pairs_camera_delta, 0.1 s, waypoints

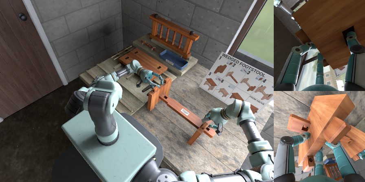R 388 169 938, -27 37 89, -64 -76 12, 16, tips 0 -35 146, 4 4 146, -6 4 146. L 146 -37 1074, 70 58 -42, -3 61 79, 65, tips 0 86 145, 16 -7 146, -17 -6 146. Base. Camera 1790, 2 -63 -78

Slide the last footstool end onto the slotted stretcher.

R: position x=-2 y=-1 z=+3 rotation rx=-0.4 ry=+0.1 rz=-0.1 grip=+11 thumb thumb_x=+0 thumb_y=+30 thumb_z=-12 index index_x=-31 index_y=-20 index_z=-31 middle middle_x=+30 middle_y=-19 middle_z=-28 | L: position x=-2 y=+3 z=+7 rotation rx=+6.7 ry=-5.6 rz=+4.7 grip=+5 thumb thumb_x=+0 thumb_y=+3 thumb_z=-1 index index_x=+2 index_y=-8 index_z=+2 middle middle_x=+1 middle_y=-8 middle_z=+2 | base forward=+0 left=-1 turn_left=+0.0
